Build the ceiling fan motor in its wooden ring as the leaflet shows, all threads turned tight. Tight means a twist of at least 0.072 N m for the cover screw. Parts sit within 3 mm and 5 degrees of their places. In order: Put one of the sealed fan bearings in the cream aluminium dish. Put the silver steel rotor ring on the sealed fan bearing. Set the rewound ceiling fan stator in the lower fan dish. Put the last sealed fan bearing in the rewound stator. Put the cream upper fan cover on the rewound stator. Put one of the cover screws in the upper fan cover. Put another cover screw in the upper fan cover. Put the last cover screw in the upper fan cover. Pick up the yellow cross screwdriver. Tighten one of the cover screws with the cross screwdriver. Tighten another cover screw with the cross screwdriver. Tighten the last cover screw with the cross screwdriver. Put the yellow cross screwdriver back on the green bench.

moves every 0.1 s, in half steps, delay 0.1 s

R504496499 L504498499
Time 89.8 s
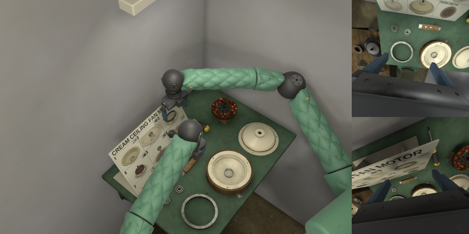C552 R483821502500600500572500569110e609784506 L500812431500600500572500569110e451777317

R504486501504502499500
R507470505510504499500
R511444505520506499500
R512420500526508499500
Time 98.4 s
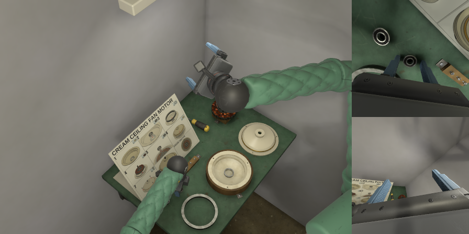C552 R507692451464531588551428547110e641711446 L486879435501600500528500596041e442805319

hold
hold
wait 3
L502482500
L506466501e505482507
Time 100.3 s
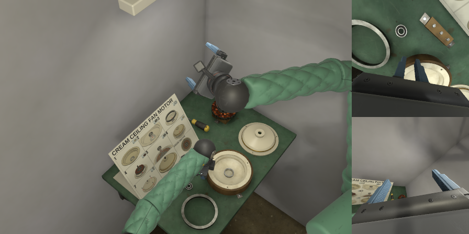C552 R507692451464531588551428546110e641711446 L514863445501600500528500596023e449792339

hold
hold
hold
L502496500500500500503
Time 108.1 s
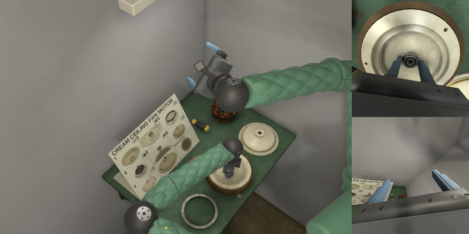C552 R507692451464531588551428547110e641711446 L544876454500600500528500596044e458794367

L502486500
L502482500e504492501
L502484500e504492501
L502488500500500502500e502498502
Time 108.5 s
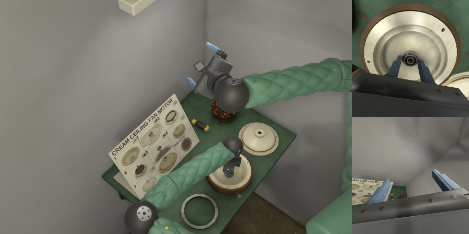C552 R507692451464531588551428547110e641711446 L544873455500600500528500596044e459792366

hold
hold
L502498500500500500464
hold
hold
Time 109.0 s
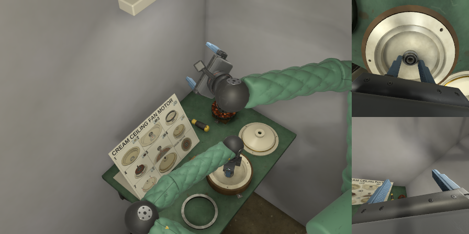C552 R507692451464531588551428547110e641711446 L544873455500600500528500596035e459791366

hold
hold
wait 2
L502504500
L502510500
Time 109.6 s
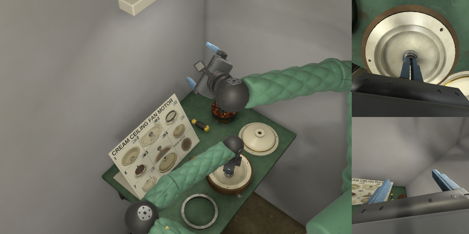C552 R507692451464531588551428547110e641711446 L544873455500600500528500596005e459792366

L502516500
L502518498
L502524498
L502528500
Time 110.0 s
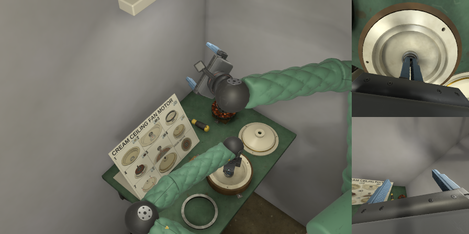C552 R507692451464531588551428546110e641711446 L544875455500600500528500596005e459793367

L502528500
L502528500
L502530500
hold
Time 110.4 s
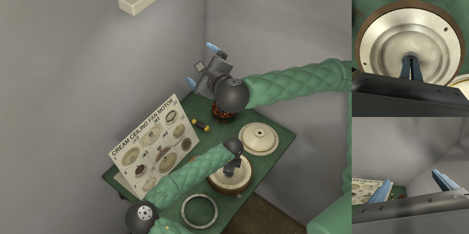C552 R507692451464531588551428546110e640711446 L544876455500600500528500596006e459794367

hold
L502512498
L502492498
L502464498
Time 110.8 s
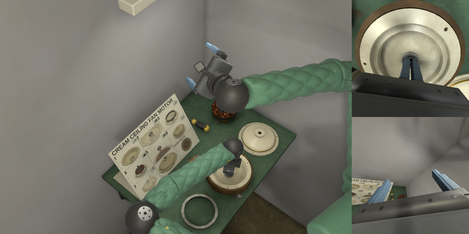C552 R507693452464531588551428547110e640711446 L544876455500600500528500596005e459794367

L502438498e505470489
L499438492500498500500
L488452485500494500508
L460468469500484500500
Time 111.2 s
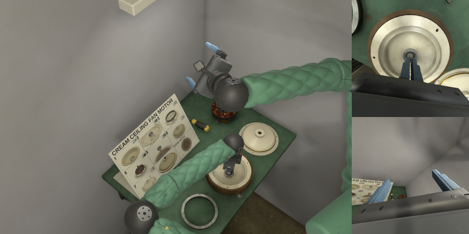C552 R508692451464531588551428546110e641711446 L543866454500600500527500596005e459788363

L431480453500474500516
L417490440500468500500e461506404
L415496435500466500508e464506398
L417502434500468500500e468512399
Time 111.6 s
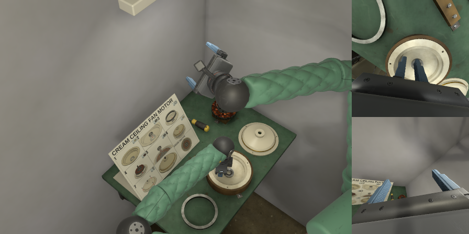C552 R507692451464531588551428547110e641711446 L528862443500600500507500600029e451788342

L417508436500468500507e473520405
L422516442498468502500e474526411
L426522447498470502500e479526420
L449524464500480500500
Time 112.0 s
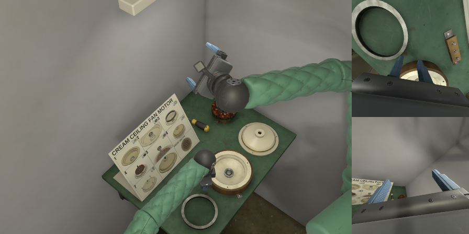C552 R507692451464531588551428546110e641711446 L508866429500600500480500598036e446791322

L475520481500490500500
L495512493
hold
hold
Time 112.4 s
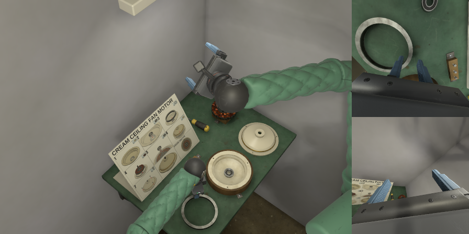C552 R507692451464531588551428547110e641711446 L504869426500600500476500597036e445794318

hold
L502498500
hold
hold
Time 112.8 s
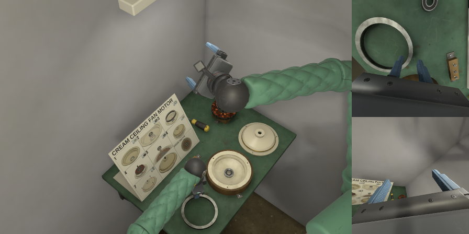C552 R507692451464531588551428546110e641711446 L504869426500600500476500597036e445794318

hold
hold
L502512500
L502526500
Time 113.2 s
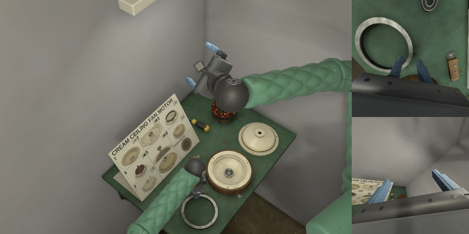C552 R507692451464531588551428547110e641711446 L504870426500600500476500597036e445794318

L502534500
L502534502
L502530500e497516510
L502522500
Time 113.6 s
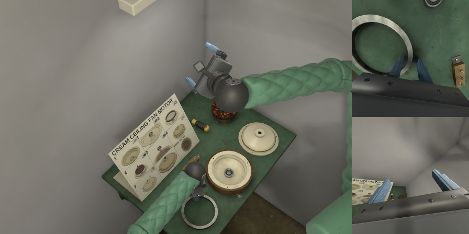C552 R507692451464531588551428547110e641711446 L504878426500600500476500597036e444798319

L504510499
L504502499
hold
hold
L502496500500500500464
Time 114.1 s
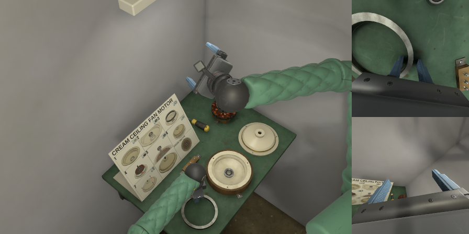C552 R507692451464531588551428547110e641711446 L504880426500600500476500597036e444798320

hold
hold
hold
hold
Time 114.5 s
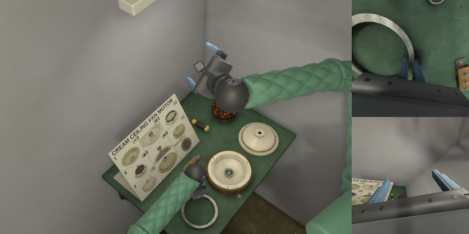C552 R507692451464531588551428547110e641711446 L504880426500600500477500597011e444799320

hold
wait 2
L502478502
L504458503
L517432518
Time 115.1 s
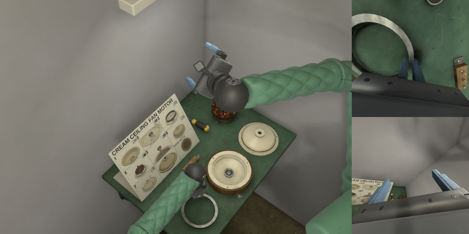C552 R507692451464531588551428547110e641711446 L504876427500600501476499597011e444797319

L531414536e518456546
L548420556e524454571
L558438571e526466589
L563460578e527478599
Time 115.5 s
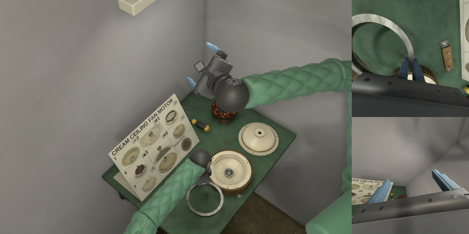C552 R508692452464531588551428547110e641711446 L515860440500600501476499597011e449788332

L563470580e532482603
L565480582e537488608
L565486582e538494606
L565496582e540502604
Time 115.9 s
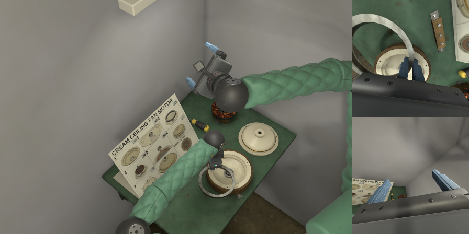C552 R507692451464531588551428547110e641711446 L529857459500600501476499597011e457783354

L565504580e544508603
L558516571e538516590
L544522555e530522573
L524524529e516524546
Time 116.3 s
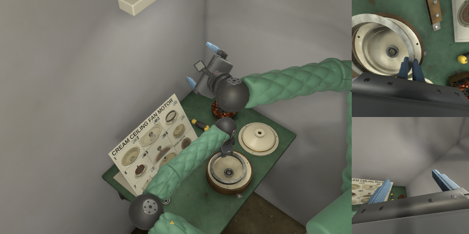C552 R507692452464531588551428547110e641711446 L539861472500600501476499597011e465784372

L509520505e503522522
L499510496e497518508
Le499512506
hold
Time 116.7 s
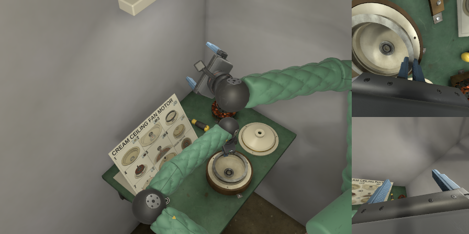C552 R507692451464531588551428547110e641711446 L540865473500600501476499597011e466786374

L502494498496500501500
hold
L502494498496500499500
hold
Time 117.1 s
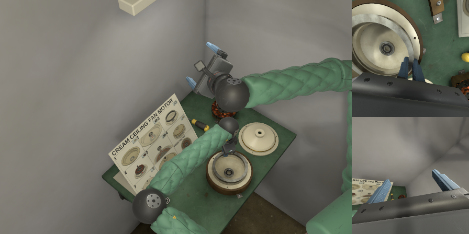C552 R507692452464531588551428547110e641711446 L540865473500600500476500597011e466786374

hold
hold
hold
L501502496
L501510494
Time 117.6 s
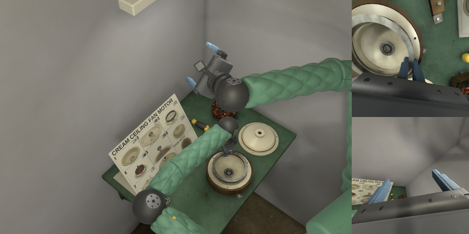C552 R507692451464531588551428547110e641711446 L540865473500600500476500597011e466786374

L501510494496500501500
L501504496
L502500498
L502500500
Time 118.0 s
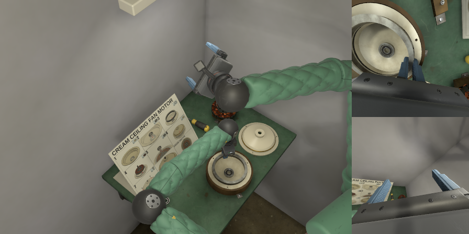C552 R507692452464531588551428547110e641711446 L540868472500600499476500597011e465787375

hold
hold
hold
L502500498500500500510
hold
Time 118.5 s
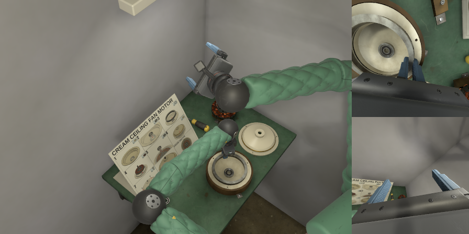C552 R507692451464531588551428547110e641711446 L540868472500600500476500597011e465787374

hold
L502502500
L502498500
L502486500
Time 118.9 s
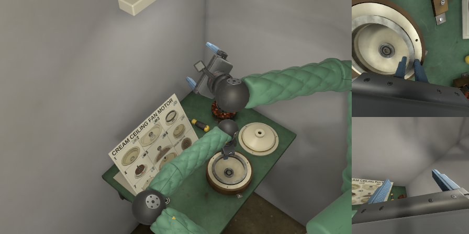C552 R507692451464531588551428547110e641711446 L540868472500600500476500597021e465788374

L502472502
L504462514500502500500
L504462530500506500504
L506462558500512500500
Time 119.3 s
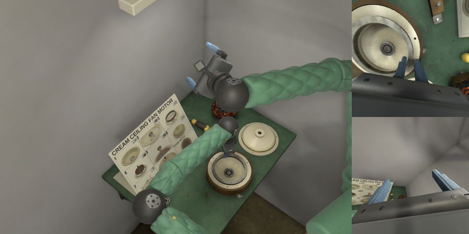C552 R507692451464531588551428546110e641711446 L540862475500600500477500597021e467786376

L507464584500518500500e538506559
L509466596500522500500e545508569
L509468596500522500505
L509470598502522500500
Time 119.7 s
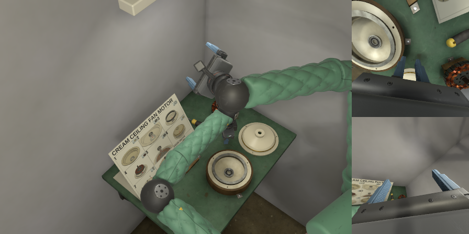C552 R507692452464531588551428547110e641711446 L541855493500600499491501600030e476786389

L509470596502520502503
L507470596502520502500
L507474596502522500503
L507474596502522500500
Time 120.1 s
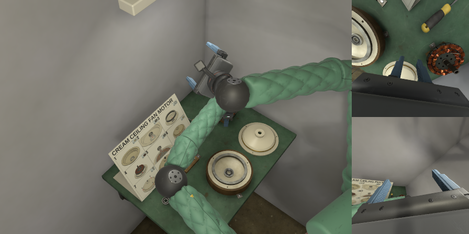C552 R508692452464531588551428547110e641711446 L543849514500600499507501600036e489789403

L507474598502522502503
L507476594502520502500
L507478584502518500500
L504482558502514500500
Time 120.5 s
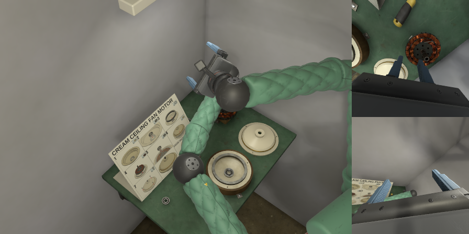C552 R508692452464531588551428547110e641711446 L545845536500600499522501597039e505793417

L500488532502508502500
L498492512
hold
hold
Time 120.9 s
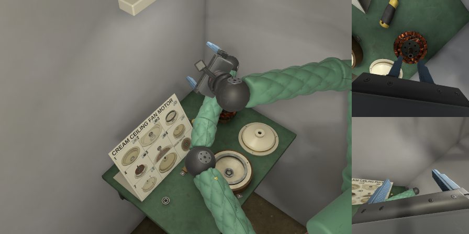C552 R508692452464531588551428547110e640711446 L545843543500600500528500596039e510794421

hold
hold
hold
L499496496
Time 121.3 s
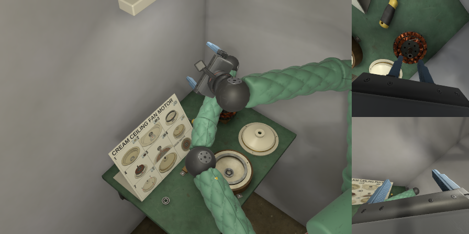C552 R508692452464531588551428547110e641711446 L545843543500600500528500596039e510794421

L497496494
hold
hold
hold
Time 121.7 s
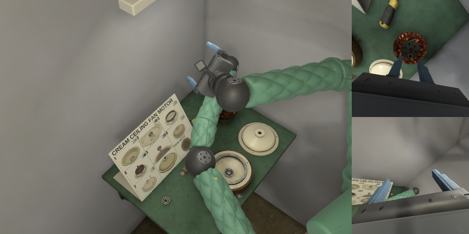C552 R508692452464531588551428547110e641711446 L545843542500600500527500596039e510794420

hold
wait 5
L499510496
L499524496
L498532498
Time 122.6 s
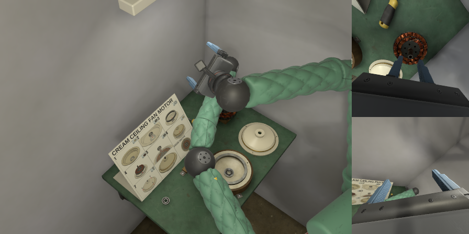C552 R508692452464531588551428547110e641711446 L544846542500600500527500596039e509796420

L500532498
L501530496e506522511
L501526496
L499522496
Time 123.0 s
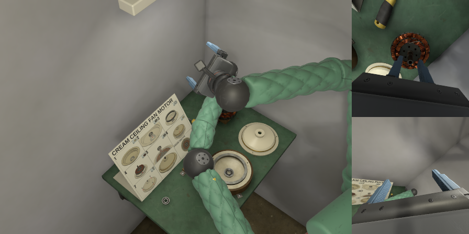C552 R508692452464531588551428547110e641711446 L544853542500600500527500596039e509798421

L499520496
R499498496 L499510496
hold
hold
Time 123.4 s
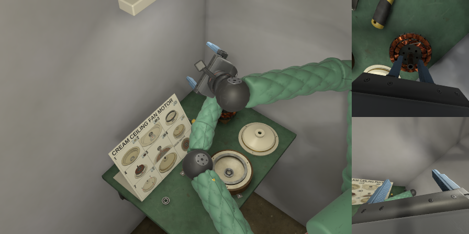C552 R508692452464531588551428547110e641711446 L544857542500600500527500596039e508800421

L502496498500500500467
hold
hold
hold
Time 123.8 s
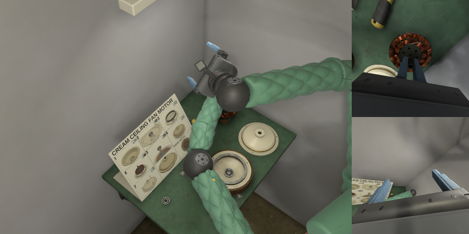C552 R508692452464531588551428547110e641711446 L544856542500600500527500596014e508800421

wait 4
L499482496
L499464496
L499440496
L501424496
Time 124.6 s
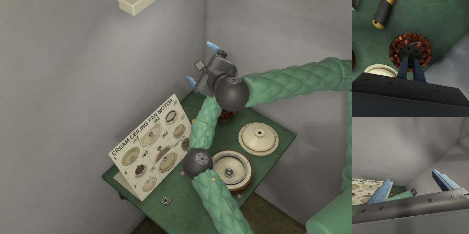C552 R507693453464531588551428547110e641711446 L544852543500600499527501596014e509798421

L501416494
L501428490
L500448468
L498466442
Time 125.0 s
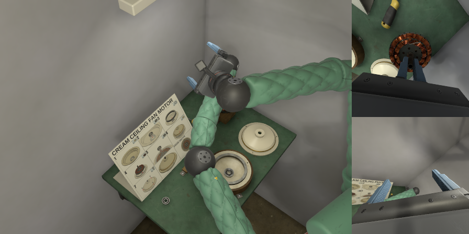C552 R508692452463531588552428547110e641711445 L544839538500600500527500596014e508791418

L499474415
L501476399e432482443
L502480393e433482438
L502482393e437486440
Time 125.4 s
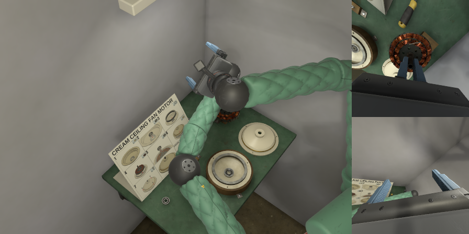C552 R507692452464531588551428547110e641711445 L544837520500600500527500596014e492786404

L502484393e439488438
L502486393e441490435
L500490393e445492437
L500490393e449494436
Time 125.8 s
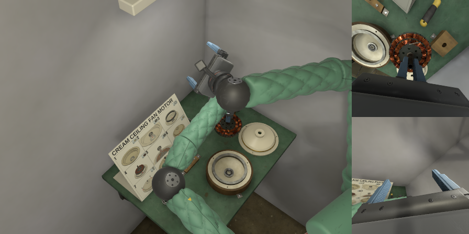C552 R508692452464531588551428547110e641711446 L544837498500600500527500596014e479782389

L502490391e451494432
L502490391e453496432
L502492391e455498431
L502494395e459500433
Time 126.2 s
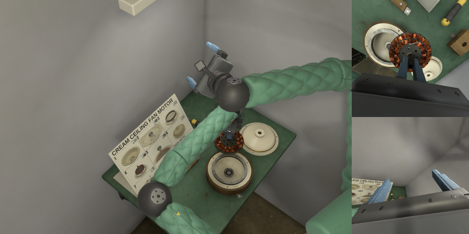C552 R508692452464531588551428547110e641711446 L544838471500600500527500596014e469779374

L501496401e463502436
L500498411e468504444
L502504437e477508461
L503512465e486514484
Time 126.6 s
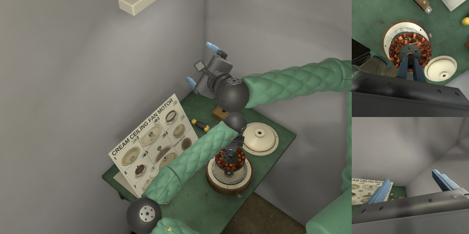C552 R507692451464531588551428546110e641711446 L544840455500600500527500596014e462779361

L504526487e490522501
L501536496e491526507
L502532500e493524509
L504518497e495518507
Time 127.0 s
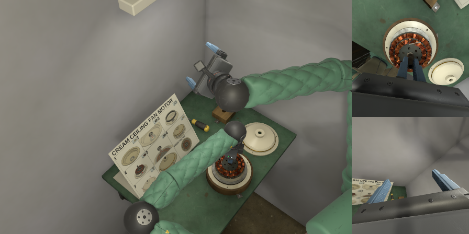C552 R507692452464531588551428547110e641711446 L544849455500600500527500596014e460783361

L504504497e499512506
Le499508504
hold
hold
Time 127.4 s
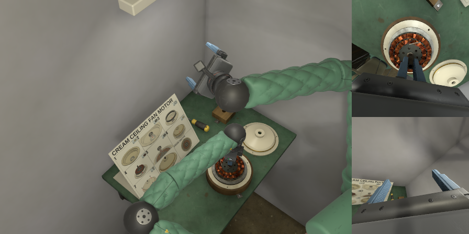C552 R507692451464531588551428547110e641711446 L544850454500600500527500596014e460784362

hold
hold
hold
L504488501
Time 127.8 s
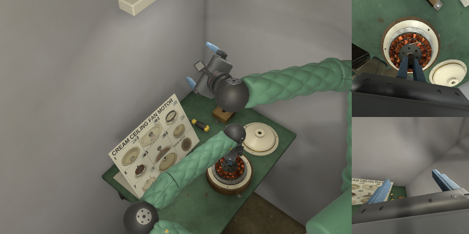C552 R507692452464531588551428547110e641711446 L544851454500600500527500596014e460784362

Le501504504
hold
hold
L502488498
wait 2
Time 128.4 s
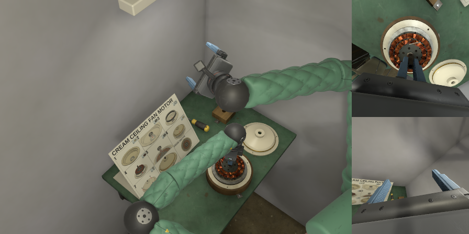C552 R507692451464531588551428547110e641711446 L544851455500600500527500596014e460784362

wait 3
L502496500
L504504499e499510506
L504506499e499512508
L502504500e497512504
